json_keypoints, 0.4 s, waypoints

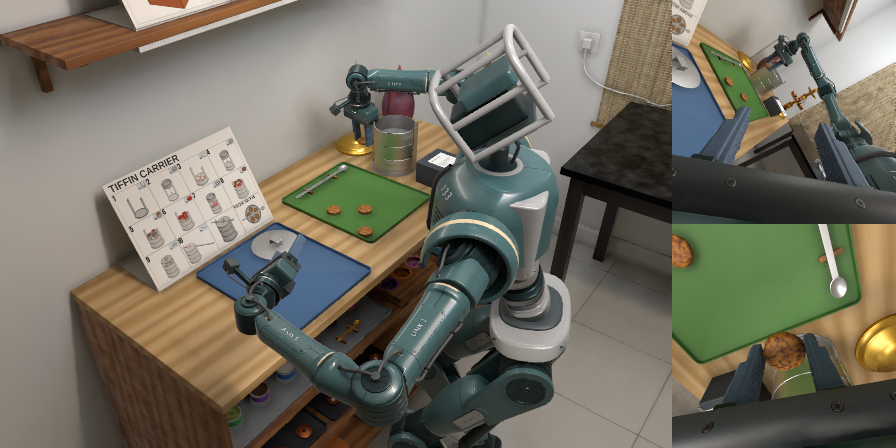R 459 -503 159, -6 -9 -99, 84 -54 0, 41. L 429 194 245, 3 -100 0, -70 -2 71, 68. Base. Camera -11 1172 1050, 26 -78 -57, -95 -30 -3
{"right": {"points": [466.0, -492.2, 278.5, 433.4, -487.0, 159.2, 484.6, -519.9, 159.3]}, "left": {"points": [426.2, 313.8, 245.0, 398.6, 193.1, 276.5, 460.2, 194.6, 214.2]}, "base": [0.0, 0.0, 0.000]}

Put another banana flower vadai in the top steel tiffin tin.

{"right": {"points": [400.9, -588.0, 327.5, 372.4, -569.0, 208.7, 402.6, -620.3, 208.1]}, "left": {"points": [426.2, 313.8, 245.2, 398.7, 193.0, 276.6, 460.2, 194.6, 214.3]}}
